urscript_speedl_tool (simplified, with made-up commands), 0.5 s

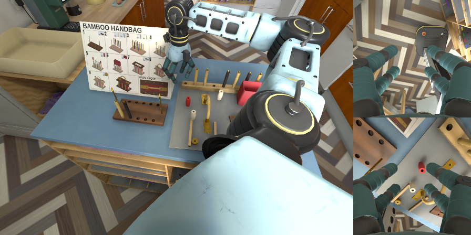R 7 401 494, -1 100 0, 83 1 56, 40, tips 18 -28 131, 19 28 131, -19 28 131, -19 -27 131. L -402 202 -105, 0 100 0, 63 0 77, 40, tips 19 28 131, 19 -28 131, -19 -28 131, -19 28 131. Base. Head -51 54. Camera 572, 0 81 59, 100 0 0

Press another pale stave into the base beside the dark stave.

right: speedl(in_tool([-0.019, 0.252, 0.020, -0.01, -0.02, 0.00]), a=5)
right: rq_move(163)
right: set_thumb([0.000, 0.000, 0.000])
right: set_index([0.000, 0.000, 0.000])
right: set_middle([0.000, 0.000, 0.000])
right: set_ring([0.000, 0.000, 0.000])
left: speedl(in_tool([0.000, 0.001, 0.000, 0.00, 0.00, 0.00]), a=5)
left: rq_move(163)
left: set_thumb([0.000, 0.000, 0.000])
left: set_index([0.000, 0.000, 0.000])
left: set_middle([0.000, 0.000, 0.000])
left: set_ring([0.000, 0.000, 0.000])
set_base([0.000, 0.000, 0.000])
set_head([0.00, 0.00])
